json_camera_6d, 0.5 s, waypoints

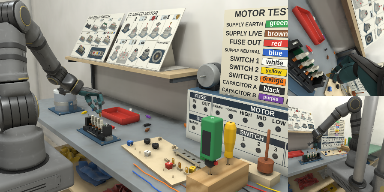R -183 59 1134, 36 93 4, 82 -34 46, 0, tips 12 33 104, 14 43 105, 6 37 56. Base. Camera 442, 0 -97 -23
{"arm": {"position": [-0.183, 0.059, 1.134], "rotation": [-0.444, 0.135, 0.886, 0.819, -0.341, 0.462], "gripper": 0.000, "thumb": [0.012, 0.033, 0.104], "index": [0.014, 0.043, 0.105], "middle": [0.006, 0.037, 0.056]}, "base": [0.000, 0.000, 0.000]}

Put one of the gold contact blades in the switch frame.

{"arm": {"position": [-0.248, 0.096, 1.198], "rotation": [-0.437, 0.122, 0.891, 0.798, -0.405, 0.447], "gripper": 0.000, "thumb": [0.014, 0.037, 0.102], "index": [0.014, 0.038, 0.103], "middle": [0.006, 0.037, 0.056]}, "base": [0.000, 0.000, 0.000]}
